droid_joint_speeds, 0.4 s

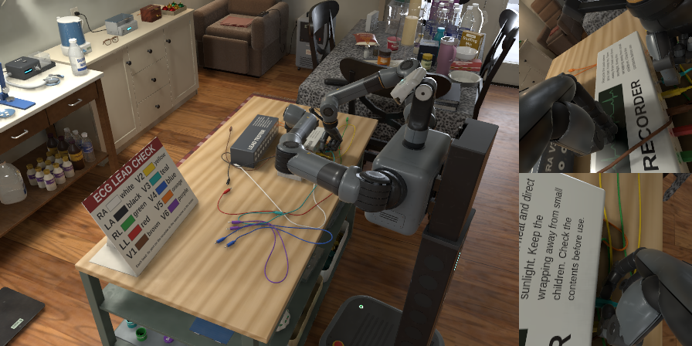R joints 100 86 -122 97 -76 68 -49, 487 -337 33, 11 46 -88, -34 -81 -47, 0, tips 15 35 107, 25 54 110, 6 45 63, -14 43 56. L joints 90 15 -81 75 77 -47 24, 575 -230 100, 0 0 -100, -50 86 0, 0, tips 15 -43 123, 24 -49 124, 6 -51 124, -13 -51 121. Torso joints 571. Base. Camera -231 1270 1129, 45 -69 -57, -84 -55 0

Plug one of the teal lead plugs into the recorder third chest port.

[-0.03, -0.09, 0.03, -0.10, 0.04, 0.01, -0.02, 1.00, 0.003, 0.013, -0.008, 0.000, -0.011, -0.010, 0.000, 0.000, 0.000, 0.000, 0.000, 0.000, 0.00, 0.00, 0.00, 0.00, 0.00, 0.00, -0.01, 1.00, 0.002, -0.005, -0.003, -0.003, 0.002, -0.002, 0.000, 0.000, 0.000, 0.000, 0.000, 0.000, 0.000, 0.000, 0.000, 0.000]
